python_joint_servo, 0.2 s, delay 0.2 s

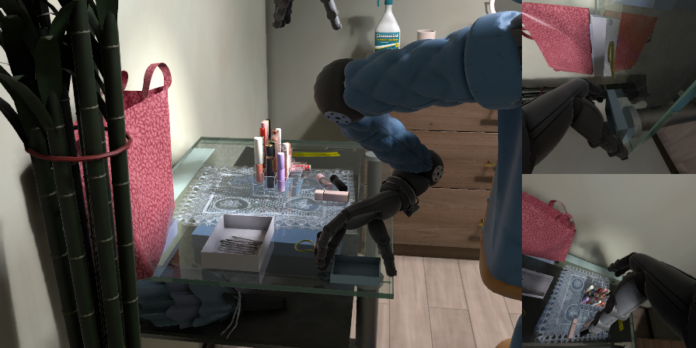R joints 112 35 -80 107 -108 93 -110, 539 -129 388, 0 0 -100, 100 0 0, 96, tips 17 -13 122, 29 106 124, 6 107 125, -18 107 121. L joints 83 -17 -132 86 74 -115 119, 348 79 17, -23 73 -64, -93 -37 -9, 96, tips 16 11 122, 29 -104 124, 6 -108 124, -18 -109 120. Torso joints 330. Camera 20 982 550, 46 -81 -36, -88 -48 -3
right.servo_j([1.948, 0.618, -1.389, 1.870, -1.878, 1.619, -1.925])
right.gripper.move(0.096)
right.move_thumb(0.017, -0.013, 0.122)
right.move_index(0.029, 0.106, 0.124)
right.move_middle(0.006, 0.107, 0.125)
right.move_ring(-0.018, 0.107, 0.121)
left.servo_j([1.440, -0.295, -2.296, 1.502, 1.289, -2.013, 2.077])
left.gripper.move(0.096)
left.move_thumb(0.016, 0.011, 0.122)
left.move_index(0.029, -0.104, 0.124)
left.move_middle(0.006, -0.108, 0.124)
left.move_ring(-0.018, -0.109, 0.120)
torso.move(0.330)

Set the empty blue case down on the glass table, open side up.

left.servo_j([1.444, -0.293, -2.293, 1.508, 1.291, -2.016, 2.079])
left.move_thumb(0.017, 0.012, 0.122)
left.move_index(0.029, -0.107, 0.123)
left.move_middle(0.006, -0.107, 0.125)
left.move_ring(-0.018, -0.108, 0.121)
